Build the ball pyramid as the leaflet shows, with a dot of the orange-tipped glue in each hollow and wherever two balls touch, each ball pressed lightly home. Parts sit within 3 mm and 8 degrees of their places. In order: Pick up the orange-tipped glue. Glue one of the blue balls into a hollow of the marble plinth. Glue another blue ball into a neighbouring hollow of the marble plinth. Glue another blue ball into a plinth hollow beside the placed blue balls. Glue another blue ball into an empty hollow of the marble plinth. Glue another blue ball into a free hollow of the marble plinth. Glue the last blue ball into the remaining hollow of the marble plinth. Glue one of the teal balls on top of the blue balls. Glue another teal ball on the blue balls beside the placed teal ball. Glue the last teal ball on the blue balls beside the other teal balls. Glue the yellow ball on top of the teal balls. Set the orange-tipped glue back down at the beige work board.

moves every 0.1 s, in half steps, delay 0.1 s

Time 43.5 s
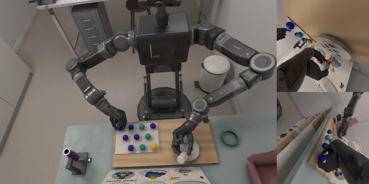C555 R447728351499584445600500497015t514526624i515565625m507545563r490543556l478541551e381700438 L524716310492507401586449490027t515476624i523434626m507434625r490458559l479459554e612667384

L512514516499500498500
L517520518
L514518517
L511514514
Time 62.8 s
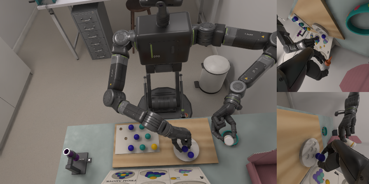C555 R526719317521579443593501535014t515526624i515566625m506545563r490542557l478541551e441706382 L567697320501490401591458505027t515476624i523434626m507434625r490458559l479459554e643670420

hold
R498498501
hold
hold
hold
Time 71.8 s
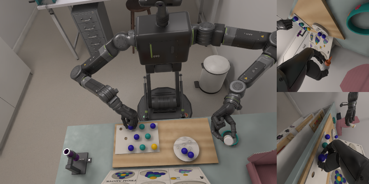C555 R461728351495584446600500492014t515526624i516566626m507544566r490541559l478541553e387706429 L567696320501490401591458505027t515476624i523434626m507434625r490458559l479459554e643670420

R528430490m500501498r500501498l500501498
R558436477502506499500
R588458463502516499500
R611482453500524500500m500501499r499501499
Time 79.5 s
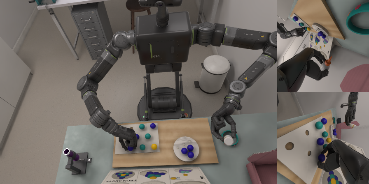C555 R461729323508581442599500513016t515525625i515567626m507543574r490540566l478539560e399709410 L567696320501490401591458505027t515476624i523434626m507434625r490458559l479459554e643670420

Rt501504499i501494498r500500499l501500499
R498500501t501508498i502490497m500500498r500500497l501501498
Rt501512497i502487497m500500497l501500497
Rm500500497r500500497l501500497
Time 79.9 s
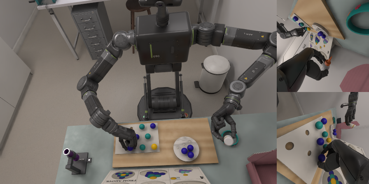C555 R461729323508581442599500513014t515526624i516566625m507543573r490540564l479539558e399709409 L567696320501490401591458505027t515476624i523434626m507434625r490458559l479459554e643670420

R500498503t501512497m500500497r500500497l501500497
Rm500500497r500500497
Rm500500497r500500497l500500498
Rm500500497r500501497l500500498
R500488503
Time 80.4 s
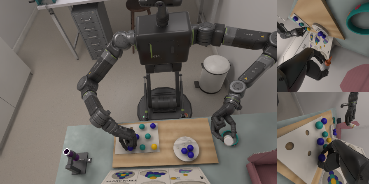C555 R461729323508581442599500513014t515526624i516565626m507544568r490540561l479539555e399709410 L567696320501490400591458505027t515476624i523434626m507434625r490458559l479459554e643670420

R498468501m500500497r500501498l500501498
R508446501
R528428503m500500497r500501498l500501498
R559436504499496498500e522478460
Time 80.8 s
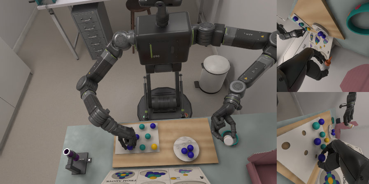C555 R462724323508581442599500513014t515526624i516565626m507544565r490541558l479540553e399707408 L567696320501490401591458505027t515476624i523434626m507434625r490458559l479459554e643670420

R593456505499490498500e540488450
R615480503499486498500m500502499r499501499l500501499e554500446
R625492503497486500500
R626496504497486500500
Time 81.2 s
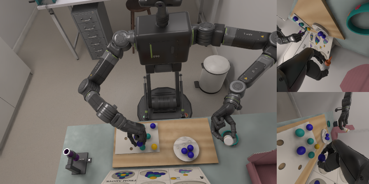C555 R478715323511581442598500519014t515526624i516565626m507544563r490542556l478541551e406705399 L567696320501490401591458505027t515476624i523434626m507434625r490458559l479459554e643670420

R626494507497486500500
R626492507496486498500
R625494505496488498500
R618498503497488500500
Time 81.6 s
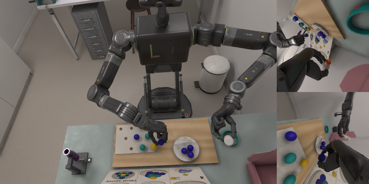C555 R503714324517580442596500528015t515526624i516565626m507545563r490542556l478542551e421706389 L567696320501490401591458505027t515476624i523434626m507434625r490458559l479459554e643670420

R606504505499488498500
R578514504499490498500
R545526505
R517526502
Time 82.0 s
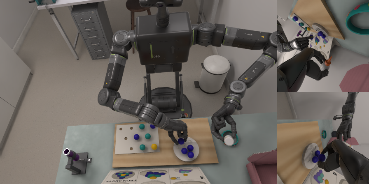C555 R524716324521579443594500535015t515526624i516565626m507545563r490542556l478542551e436705383 L567696320501490400591458505027t515476624i523434626m507434625r490458559l479459554e643670420

hold
R498502501
hold
hold
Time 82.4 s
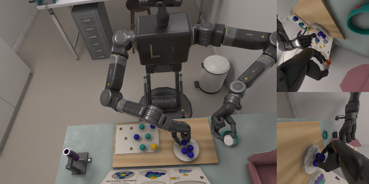C555 R527719324522579443593500536015t515526624i516565626m507545563r490542556l478542551e437707384 L567696320501490401591458505027t515476624i523434626m507434625r490458559l479459554e643670420

hold
R497498502
R495498504
hold
R497496502
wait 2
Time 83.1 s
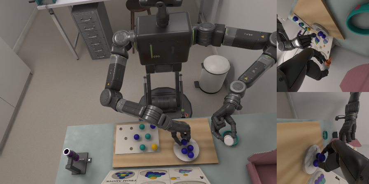C555 R526719324522579443593500536015t515526624i516565626m507545563r490542556l478542551e437707384 L567696320501490401591458505027t515476624i523434626m507434625r490458559l479459554e643670420

R498512501
R501524502
R501530502
R500524503
